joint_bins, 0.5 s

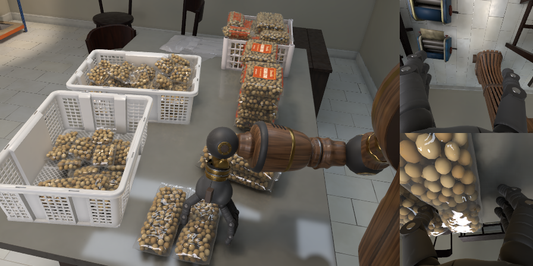R joints -9 42 111 57 -90 -157, 406 -345 29, 4 29 -95, -99 14 0, 106, tips 0 -63 145, 23 61 147, 0 61 147, -23 61 146. L joints -13 139 122 129 -54 115, 436 370 347, 0 0 -100, 0 -100 0, 126, tips 0 76 145, 23 -74 147, 0 -74 147, -23 -74 147. Torso joints 753. Camera 340 223 728, 14 -80 -58, -98 -20 4

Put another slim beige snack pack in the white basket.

128 129 127 129 129 128 213 128 128 128 128 128 128 128 128 128 128 128 128 126 131 127 131 130 126 255 128 128 128 128 128 128 128 128 128 128 128 128 128
